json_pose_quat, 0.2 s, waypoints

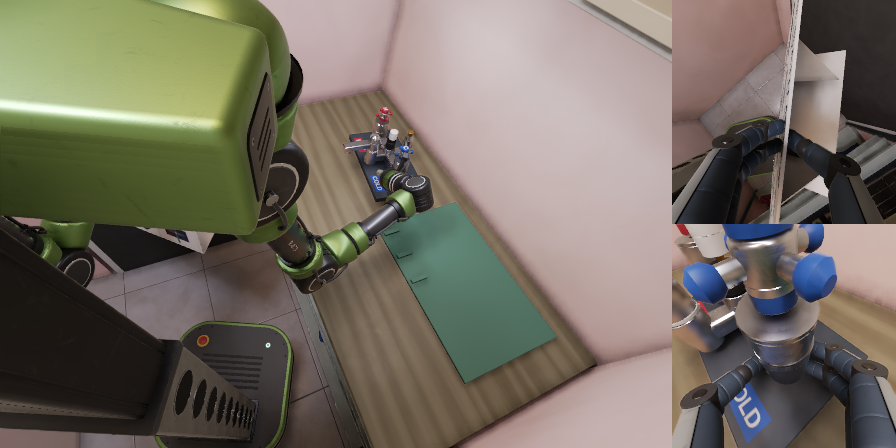R 557 -547 905, 74 -24 -62, -31 -95 0, 44, tips 0 -30 145, 12 33 147, -12 30 147. L 406 223 1033, -4 29 -96, 94 -32 -13, 0, tips 0 7 144, 12 -6 146, -12 -7 146. Base. Camera -175 -321 1671, 56 -4 -82, 5 -100 8
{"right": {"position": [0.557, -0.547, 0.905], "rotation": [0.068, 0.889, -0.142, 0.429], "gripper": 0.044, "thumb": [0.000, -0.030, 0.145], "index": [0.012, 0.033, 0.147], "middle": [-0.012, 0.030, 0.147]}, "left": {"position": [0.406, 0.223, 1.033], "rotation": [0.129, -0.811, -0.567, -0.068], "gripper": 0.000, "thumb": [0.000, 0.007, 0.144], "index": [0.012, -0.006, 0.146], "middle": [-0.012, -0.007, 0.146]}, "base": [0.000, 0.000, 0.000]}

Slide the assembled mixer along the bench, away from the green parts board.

{"right": {"position": [0.588, -0.545, 0.905], "rotation": [0.062, 0.890, -0.131, 0.432], "gripper": 0.028, "thumb": [0.000, 0.002, 0.132], "index": [0.012, 0.004, 0.138], "middle": [-0.012, 0.001, 0.137]}, "left": {"position": [0.406, 0.223, 1.034], "rotation": [0.128, -0.811, -0.567, -0.068], "thumb": [0.000, -0.017, 0.130], "index": [0.012, 0.017, 0.132], "middle": [-0.012, 0.017, 0.132]}}
